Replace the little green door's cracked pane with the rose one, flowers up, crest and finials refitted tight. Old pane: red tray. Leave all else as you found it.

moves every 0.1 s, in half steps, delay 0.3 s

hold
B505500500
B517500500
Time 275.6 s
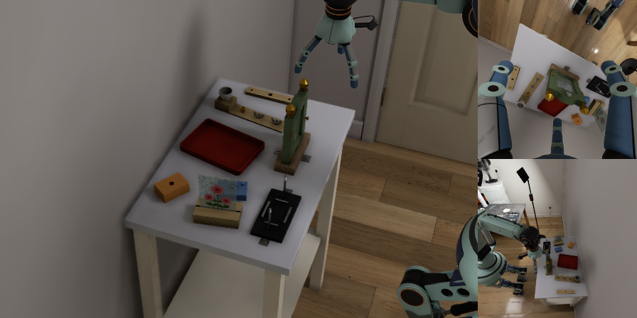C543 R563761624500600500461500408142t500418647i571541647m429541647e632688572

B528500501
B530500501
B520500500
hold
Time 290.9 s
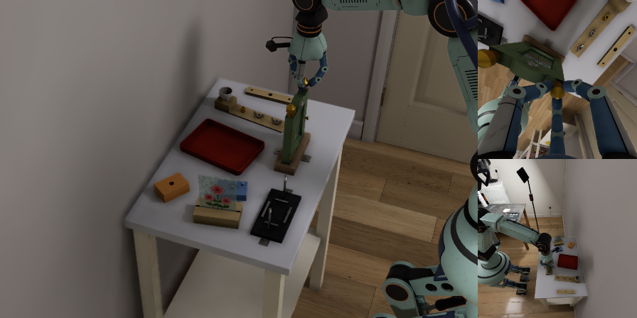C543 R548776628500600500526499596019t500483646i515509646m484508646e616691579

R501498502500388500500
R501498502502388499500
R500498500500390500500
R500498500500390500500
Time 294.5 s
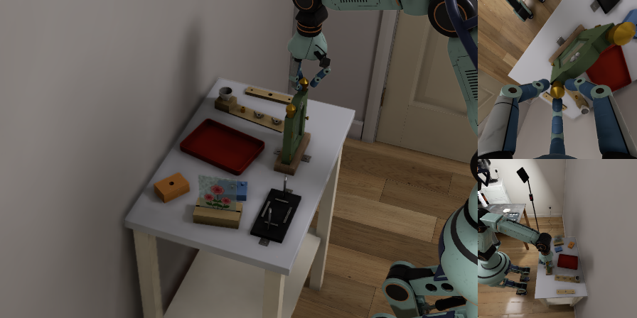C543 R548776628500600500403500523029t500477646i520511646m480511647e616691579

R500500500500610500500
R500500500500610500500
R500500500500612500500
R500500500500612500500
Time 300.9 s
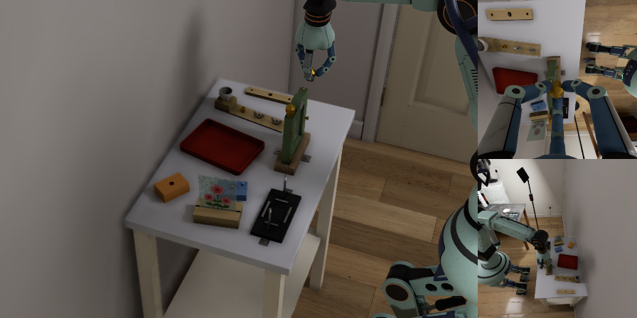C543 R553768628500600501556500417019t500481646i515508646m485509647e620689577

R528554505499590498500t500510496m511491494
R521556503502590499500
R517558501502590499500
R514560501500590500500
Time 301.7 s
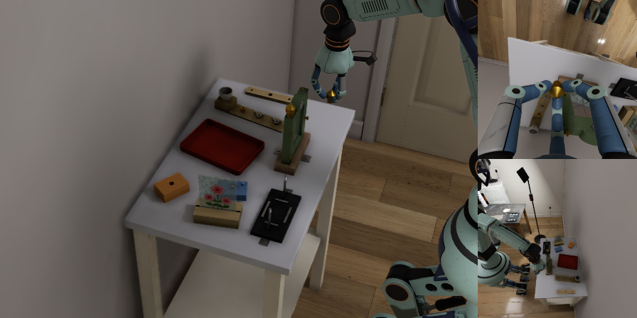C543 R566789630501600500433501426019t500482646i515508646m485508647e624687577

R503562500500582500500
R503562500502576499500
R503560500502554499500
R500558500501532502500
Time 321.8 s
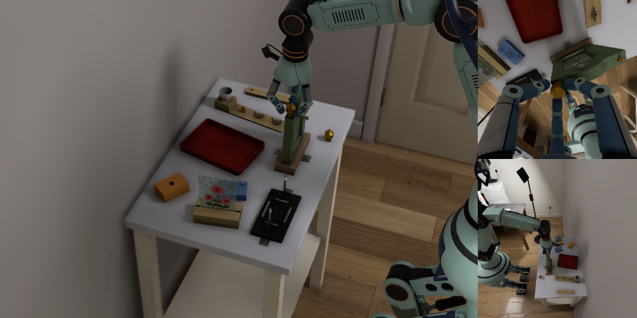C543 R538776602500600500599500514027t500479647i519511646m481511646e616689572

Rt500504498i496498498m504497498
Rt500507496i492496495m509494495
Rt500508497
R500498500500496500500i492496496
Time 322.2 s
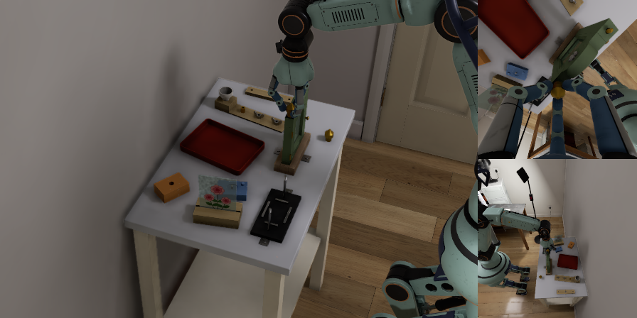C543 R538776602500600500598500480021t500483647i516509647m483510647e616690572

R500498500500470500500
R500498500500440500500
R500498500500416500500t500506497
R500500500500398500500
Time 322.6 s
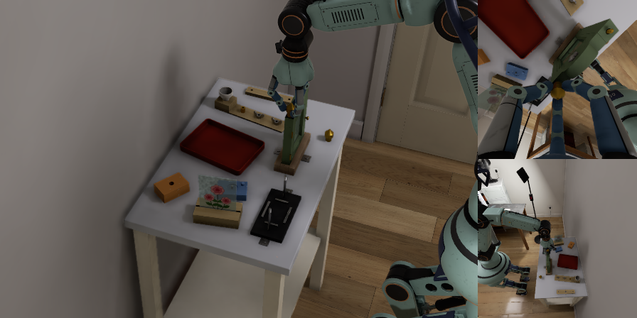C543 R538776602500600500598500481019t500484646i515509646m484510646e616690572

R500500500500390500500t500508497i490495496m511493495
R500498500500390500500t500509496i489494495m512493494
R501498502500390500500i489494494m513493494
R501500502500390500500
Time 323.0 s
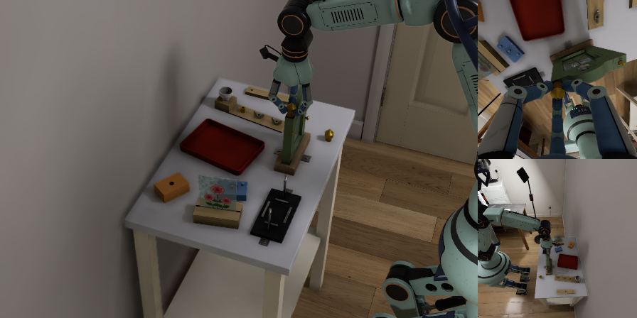C543 R538776602501600500592500540019t500484646i515509646m484509646e616690572

R500500500500390500500
R500500500498390501500
R500500500498390501500
R501500502500390500500
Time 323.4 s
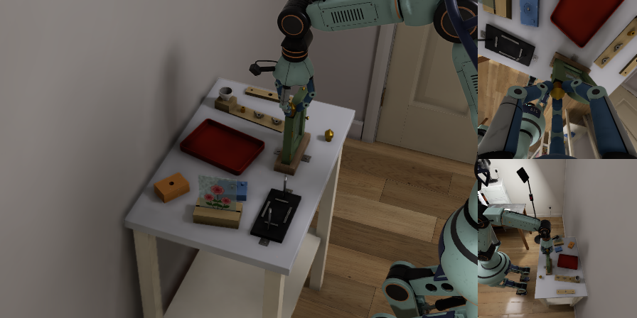C543 R538776602501600500532500595018t500484646i515508646m484509646e616690572

R498500501500388500500
R498500501500388500500
R500500500500390500500
R500500500500390500500
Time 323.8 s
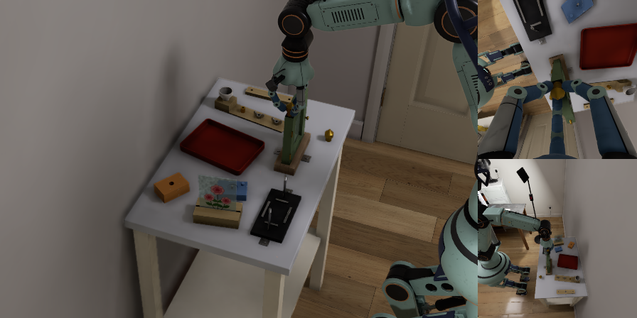C543 R538776602500600500452500588018t500484646i515508646m484509646e616690572

R500500500500388500500
R501500502500390500500
R501500502500390500500
R500500500500388500500
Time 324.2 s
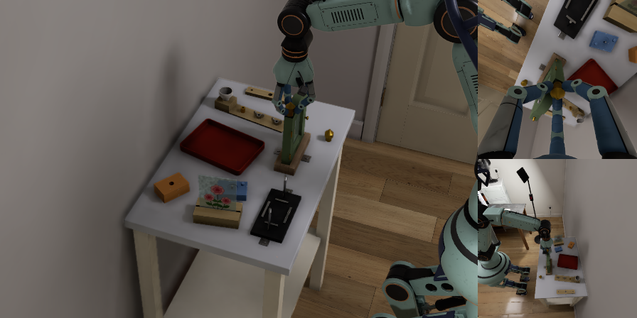C543 R538776602501600500403501523018t500484646i515508646m484509646e616690572

R500500500500390500500
R500498500500388500500
R500498500500390500500
R500500500500388500500
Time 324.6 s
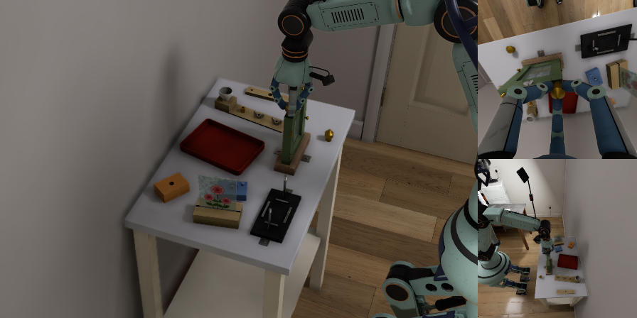C543 R538776602501600500417501444019t500484646i515509646m484509646e616690572

R500500500500390500500
R500500500500390500500
R500500500500392500500
R500500500500392500500
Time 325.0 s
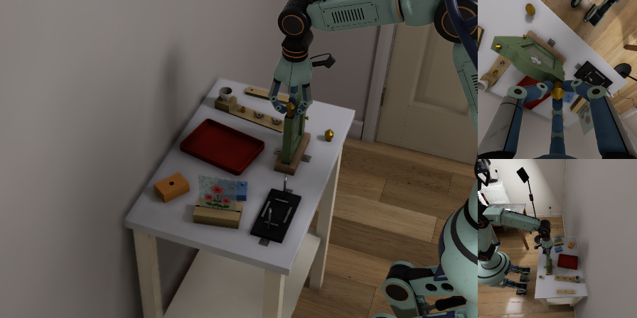C543 R538775602500600501487501401018t500484646i515508646m484510646e616690572

R500500500500406500500
R500498500500424500500
R500496500500458500500
R500494500500486500500
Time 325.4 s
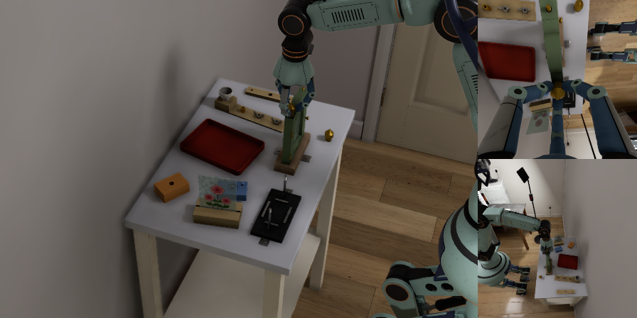C543 R538776602500600500564500423018t500484646i515508646m484510646e616690572

Rt500507497i491496496m511493495
Rt500506498i493497497m509494496
hold
hold
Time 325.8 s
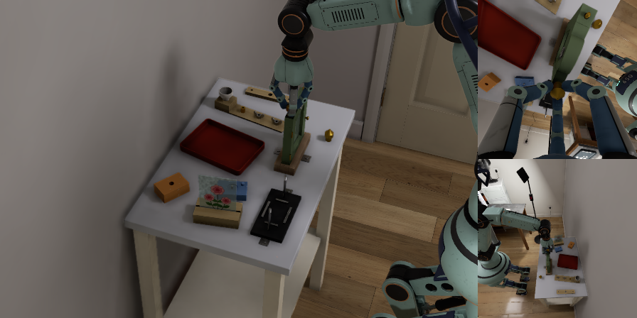C543 R538775602501600501587500450018t500484646i515508646m484510646e616689572

R500488500
R502472499500504500500
R508452491500522500500
R515438481500544500500
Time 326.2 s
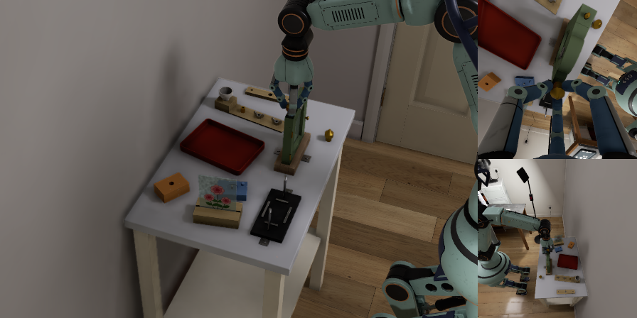C543 R538775602501600501587500450019t500483647i515508646m484509647e616689572

R525434473500568500500
R529442469500584500500t500507497i491496496m510494495
R531468465500592500500t500508496i490495495m512493494
R532496464499596498500t500509495i489494494m513492493
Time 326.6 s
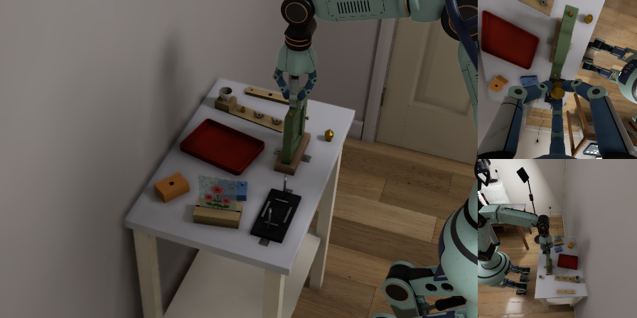C543 R540765600500600501577500436019t500483647i515508646m484509647e620688570

R528530471499596498500
R522556476500596500500
R515570481500598500500
R512574487500598500500
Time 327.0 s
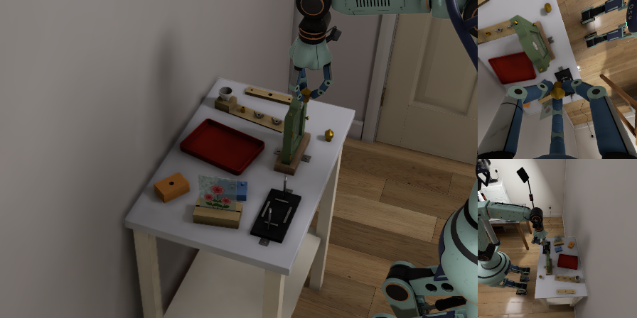C543 R546758592500600501520501402019t500484646i515508646m484510646e629684567

R509576492499596498500
R508576493500596500500
R506574495500596500500
R505576496500596500500
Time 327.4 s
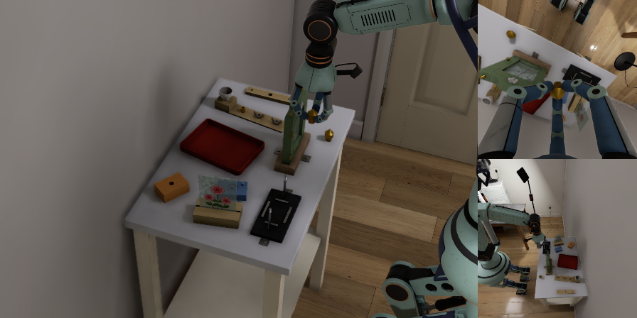C543 R550772588501600501450501413018t500484646i515508646m484509646e630684566

R503576497500596500500
R503574497501596502500
R502574499501594502500
R502576499500586500500
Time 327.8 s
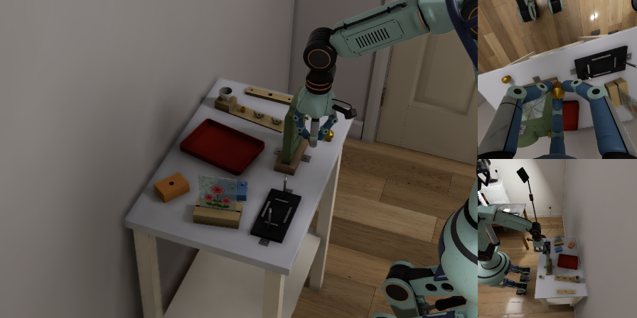C543 R551789587501600500405501469018t500484646i515508646m484509646e625685567

R502574499500564500500
R502570499501540502500
R500556500500520503500
R500540500
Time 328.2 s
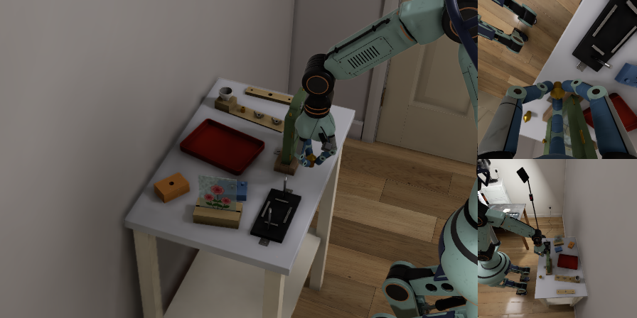C543 R552806587501600500407501537018t500484646i515508646m484509646e617689569

R501526502500500500500t499507497i491497496m511493494
R500516500t499506498i493498497m509494495
R500508500
hold
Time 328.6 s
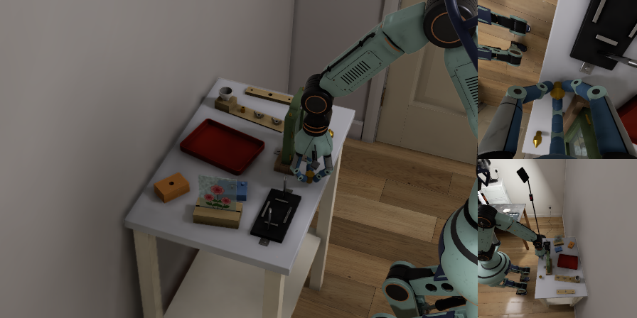C543 R552818586501600500416500554018t500484646i515508646m484509646e610693571

hold
Rt500503499i496498499m505497498
Rt500500499i500499500m501500500
Rt500498500i502501500m498501500
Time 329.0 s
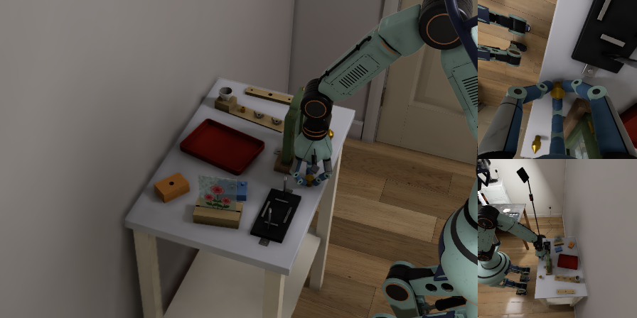C543 R552820587501600500416501554019t500483647i515509646m484509646e608693572

Rt500496500i503502500m496502500
Rt500493500i505504500m495503500
Ri504503500m497502500
Rt500497500
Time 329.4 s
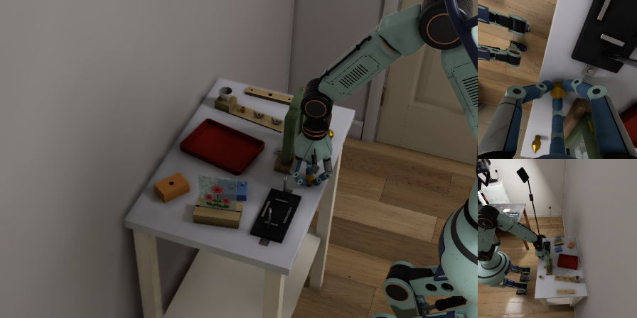C543 R552820587501600500416500554022t500482647i517509646m483510647e608693572

hold
hold
hold
R500490500
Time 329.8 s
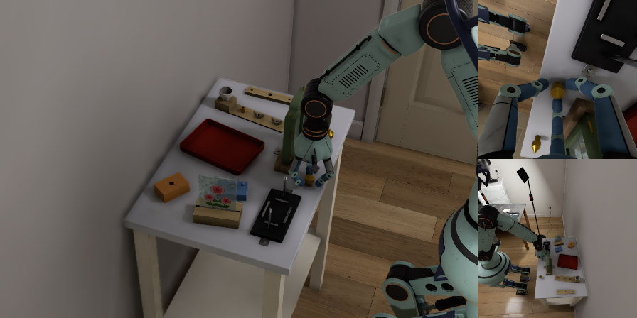C543 R552820587501600500416500554033t500475647i521512646m479513647e608693572

R500474500
R500450500
R498430501
R498412507500496500500
R495404515500492500500t500494500i505503500m494503500
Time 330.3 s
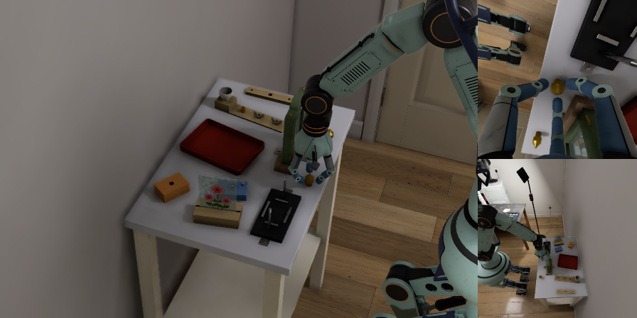C543 R552816587501600500416500554033t500475647i521512646m479513647e610692571

R491402523499490498500
R486404533499490498500
R481410545500490500500m498501500
R478418557500488500500
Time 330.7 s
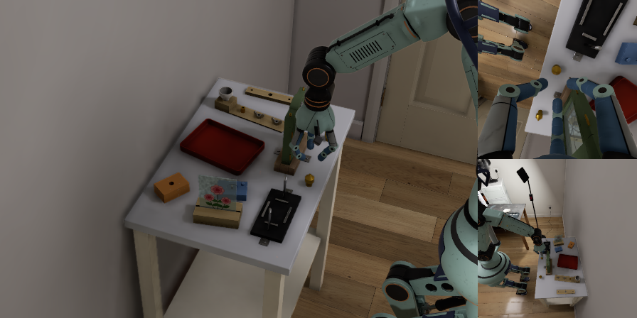C543 R551797589500600500414500550039t500472647i524513646m476514647e620687569

R475432569502488499500
R472446577502490499500
R472472572500490500500
R476496561500490500500
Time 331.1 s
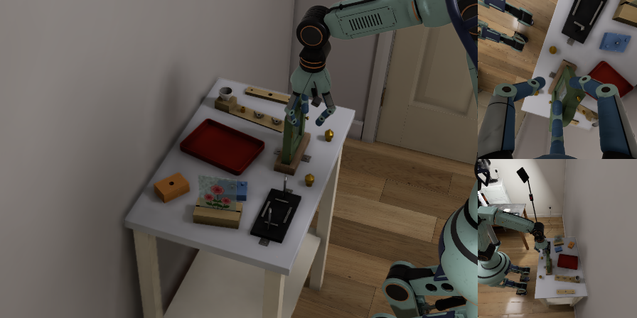C543 R547778600500600500410500543045t500470647i526515646m473515647e624686569

R486512539
R493518519503496500500
R497514505
hold
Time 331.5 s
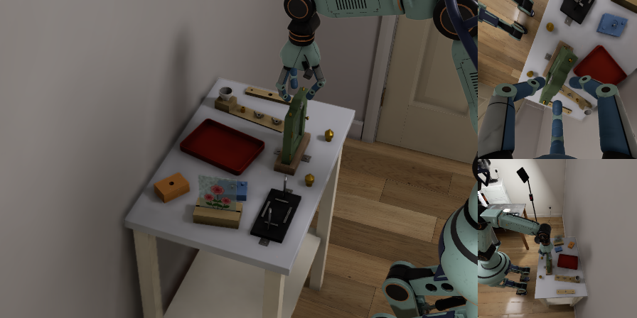C543 R542773614501600500407501536045t500470647i526515646m473516647e617690574

R502500499500500500500
hold
hold
R500504500
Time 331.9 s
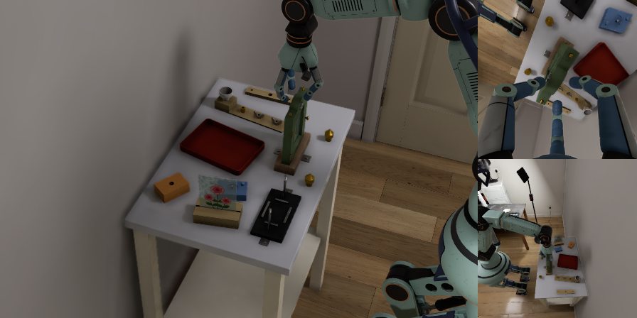C543 R541775615501600501406500535045t500470647i526515646m473516647e615691576

R500510500
R500522500
R499530498
R499528498
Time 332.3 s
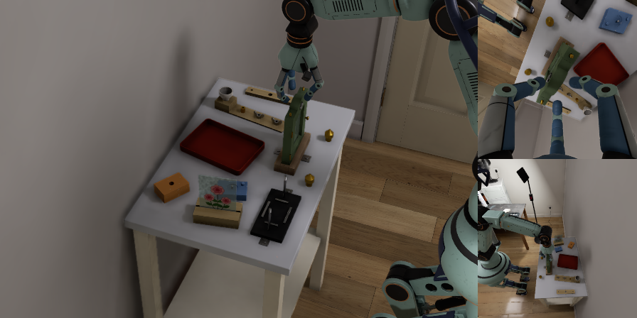C543 R541776615501600500406501535045t500470647i526515646m473516647e615691576

R500520500
R500510500
hold
hold
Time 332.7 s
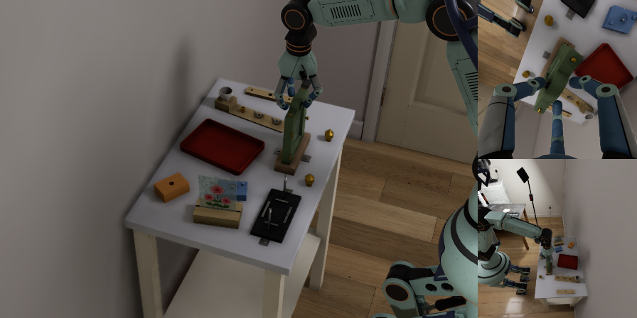C543 R541781615501600500406501535045t500470647i526515646m473516647e614691576

Rt500506500i495497500m505497500
Rt500502500i498499500m502499500
Rt500505498i494497498m507496498
Rt500505500i496498500m504497500
Rt500504501
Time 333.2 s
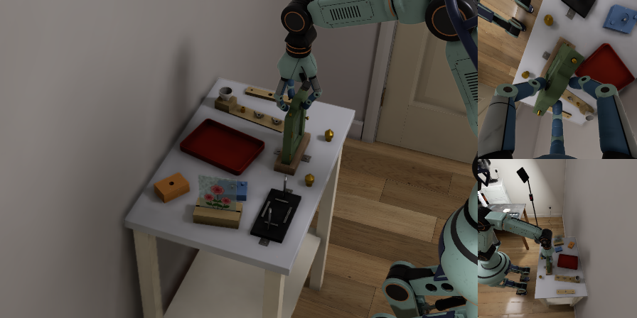C543 R541782615501600500406500535040t500473647i524514646m475514647e614692576

Rt500500501i498499501m503498501
Rt500501500i500499500m501499500
Rt500505498i496497498m505497498
Rt500508497i492495496m508495496
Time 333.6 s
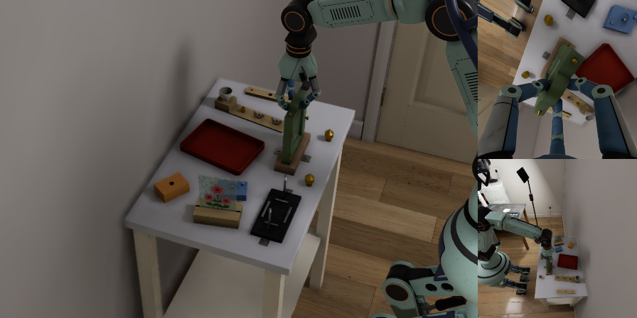C543 R541782615501600501406500535031t500476647i520512646m480512647e614692576

Rt500509496i490494495m510494495
Ri493495496m507494496
Rt500510496i496495498
Ri498494499m503494498
Rm502493498
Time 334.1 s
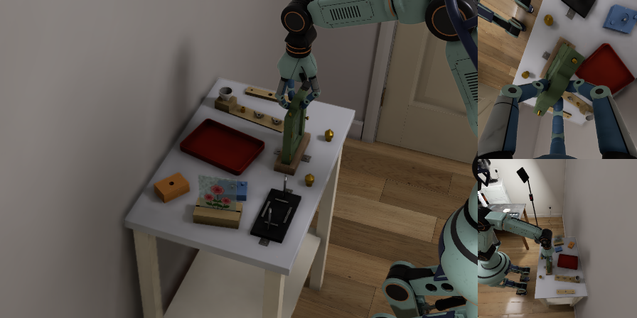C543 R541782615501600500406500535024t500477646i515511644m485511645e614692576

hold
R500498500
R500490500
R500480500i499493498m501493498
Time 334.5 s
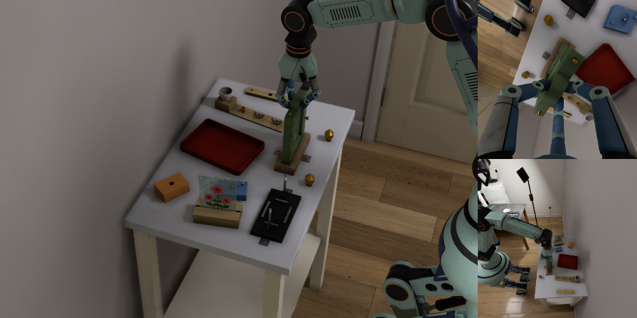C543 R541782615501600500406500535022t500477646i514510644m486510644e614692576

R500466500
R500454500
R502460499
R500472500
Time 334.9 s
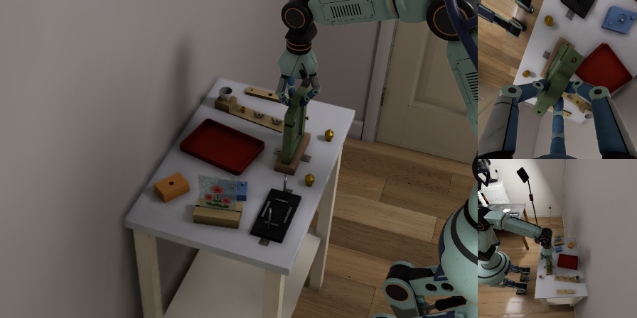C543 R541779615501600500406500535023t500477646i514510644m486510644e614691576

R500486500i500493499m500493499
hold
hold
hold
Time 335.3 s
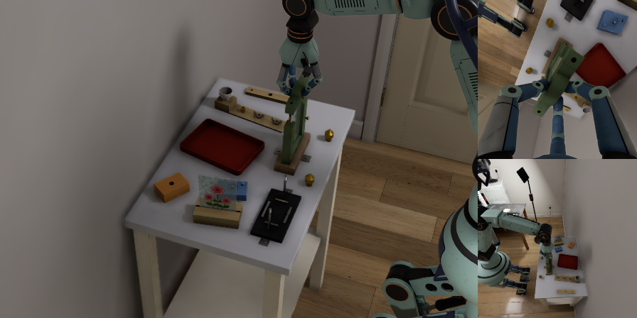C543 R541771615500600501406500535023t500477646i514510644m486510644e616690575

R504496499
R513492497
R531506489499500498500
R544528483
R548556482499500498500
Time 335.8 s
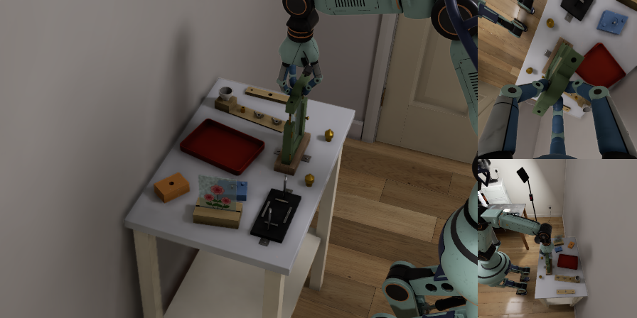C543 R542771615501600501406500535023t500477646i515510645m485510645e617690575

R547578483
R541594486499500496500
R532600488
R522602492
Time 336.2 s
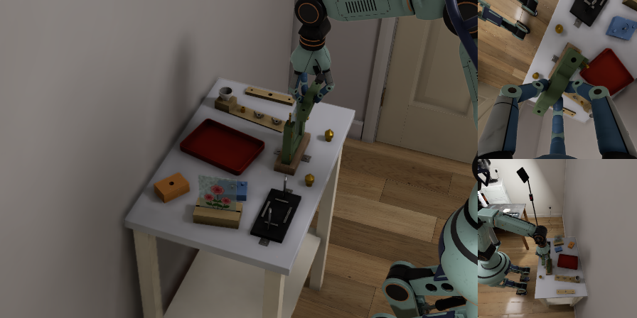C543 R550777612501600500406501535023t500477646i515510645m485510645e622687572

R516602494499500498500
R510594496
R504578499
R501554502
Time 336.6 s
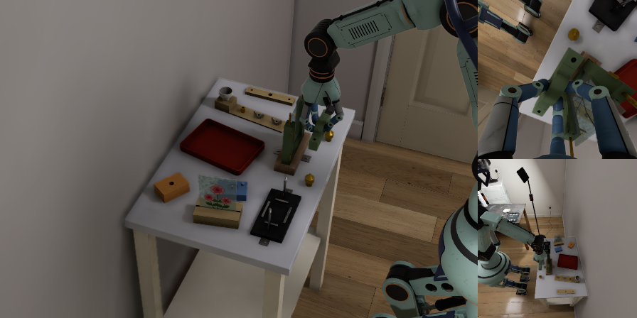C543 R557798609503600499406503535023t500477646i515510645m485510645e619689574

R500536500
R500522500
R500514500t500512495i501493499m500493499
R500508500
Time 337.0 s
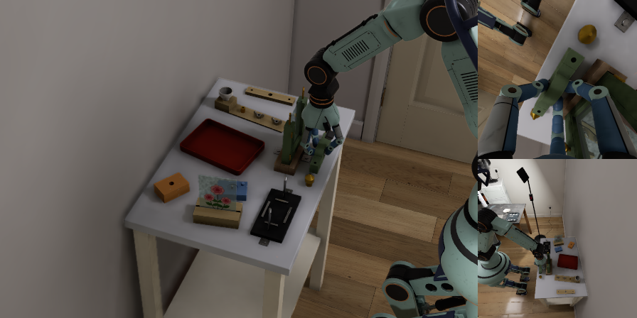C543 R559816609504600498406504535023t500477646i515510645m485510645e611693578

hold
hold
Rt500506498i500496500m500496500
Rt500501500i499500500m500500499
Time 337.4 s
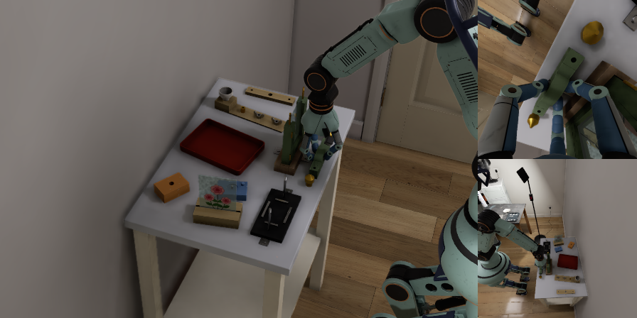C543 R559819609504600499406504535023t500477646i515510645m485510645e609695579

Rt500498500i502501500m498501500
Rt500496500i504502500m496502500
Rt500493500i510504501m490504501
Ri510504501m490504501
Rt500498500m493503501
Ri504502501
Rm498501501
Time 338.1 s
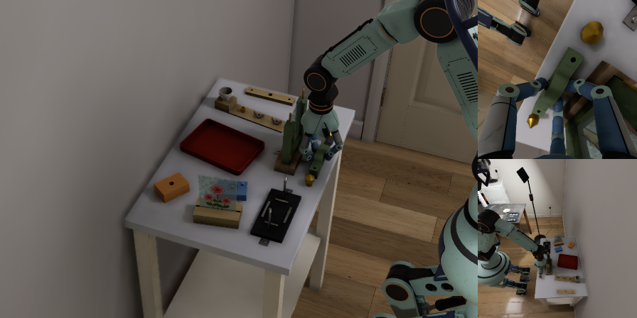C543 R559819609504600499406504535033t500472647i519512645m481512645e609695579

hold
hold
R500490500
R500476500
R500456500500504500500
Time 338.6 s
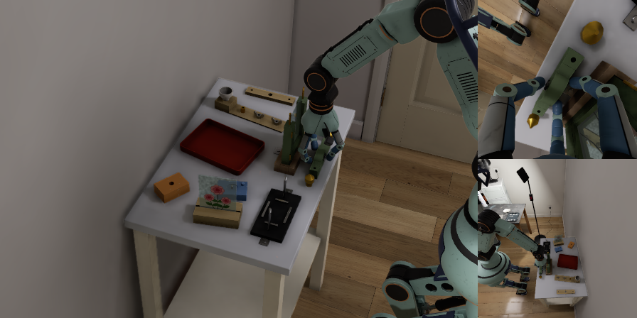C543 R559819609504600499406504535045t500469647i526515647m474515647e609695579

R500436500500508500500
R497418500502518499500
R494408502502532499500t500506500i496497500m505497500
R490404504501544502500
